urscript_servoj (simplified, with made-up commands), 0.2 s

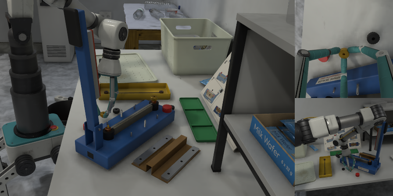R joints 66 111 -107 133 65 -66 63, 170 -556 732, -20 -11 -97, 83 -55 -11, 19, tips 0 -15 199, 14 8 199, -13 8 199. Torso joints 314. Base. Camera -184 -1440 1282, 46 76 -45, 87 -50 4
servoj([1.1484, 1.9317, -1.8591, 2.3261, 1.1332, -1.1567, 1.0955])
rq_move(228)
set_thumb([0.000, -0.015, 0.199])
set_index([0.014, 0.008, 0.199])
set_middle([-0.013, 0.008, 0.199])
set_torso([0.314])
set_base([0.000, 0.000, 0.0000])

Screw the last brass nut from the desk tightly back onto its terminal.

servoj([1.1799, 2.0566, -1.7455, 2.3788, 1.2156, -1.2501, 0.8550])
rq_move(249)
set_thumb([0.000, -0.005, 0.196])
set_index([0.001, 0.001, 0.194])
set_middle([0.001, -0.001, 0.194])
